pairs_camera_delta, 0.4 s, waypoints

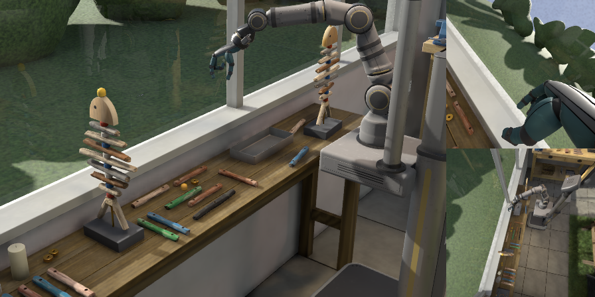R -7 -238 2009, -7 97 21, -94 -13 31, 24, tips 13 14 104, 13 65 106, 5 37 62. Base. Camera 957, 0 -91 -42

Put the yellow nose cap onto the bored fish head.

position x=+1 y=-1 z=+0 grip=-1 thumb thumb_x=+0 thumb_y=+0 thumb_z=+0 middle middle_x=+0 middle_y=+0 middle_z=+0 | base forward=+6 left=+15 turn_left=+0.0
